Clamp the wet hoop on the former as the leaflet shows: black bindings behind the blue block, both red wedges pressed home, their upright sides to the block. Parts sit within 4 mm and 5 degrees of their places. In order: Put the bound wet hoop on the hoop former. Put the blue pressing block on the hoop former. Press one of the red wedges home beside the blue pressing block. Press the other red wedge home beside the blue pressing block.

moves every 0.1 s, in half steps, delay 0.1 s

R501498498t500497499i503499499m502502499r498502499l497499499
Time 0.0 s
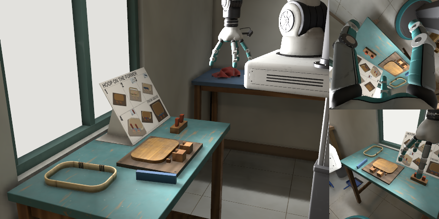C516 R570559637500600500446500416158t500410647i585472647m553573647r447573647l415472647e595429565

Rt500483490i509497496m508511493r492511493l491497496
Rt500477486m509512492r491512492
Rt500478485m508512492r492512492
Rt500486488m508511491r492511491
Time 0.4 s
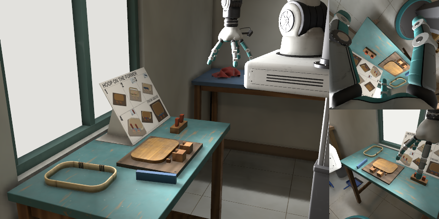C516 R570559637500600500446500416158t500392636i593470643m560582641r440582641l407470643e595429565

Rt500493493m507509491r493509491
Ri500500499m506508492r494508492l500500499
hold
Rm502503497r498503497
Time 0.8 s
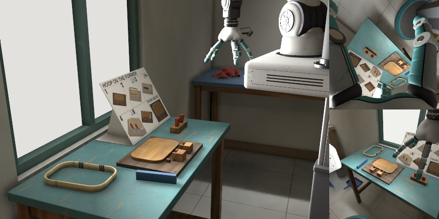C516 R570559637500600500446500416158t500382627i594469643m568593631r432593631l406469643e595429565

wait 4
R503498499
R504498497
hold
hold
hold
